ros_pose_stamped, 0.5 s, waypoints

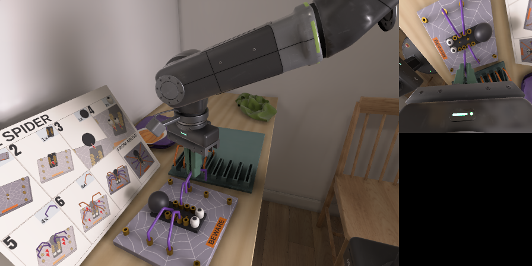R 550 -39 131, 1 -1 -100, 93 -37 1, 5. Base. Camera 392 351 459, 30 -82 -48, -94 -33 -2
pose: {position: {x: 0.5503, y: -0.0391, z: 0.1308}, orientation: {x: 0.828, y: 0.560, z: 0.002, w: 0.006}}
gripper: {position: 0.0048}
base: {forward: 0.0000, left: 0.0000, turn_left: 0.000}

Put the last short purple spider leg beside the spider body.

pose: {position: {x: 0.5506, y: -0.0371, z: 0.0969}, orientation: {x: 0.829, y: 0.559, z: 0.001, w: 0.003}}
gripper: {position: 0.0000}
base: {forward: 0.0001, left: 0.0002, turn_left: 0.000}
